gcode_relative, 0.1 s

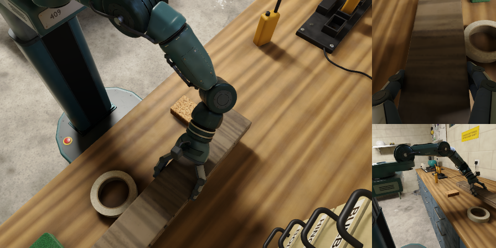R 647 -135 962, 14 -71 -69, -99 -10 -9, 85, tips 0 -48 123, 10 51 124, -10 51 124. Camera 771 -270 1595, -29 37 -88, 76 65 2

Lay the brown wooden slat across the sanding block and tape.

G91 G1 X-13.1 Y4.7 Z1.1 A0.0 B0.0 C0.0 S70.3
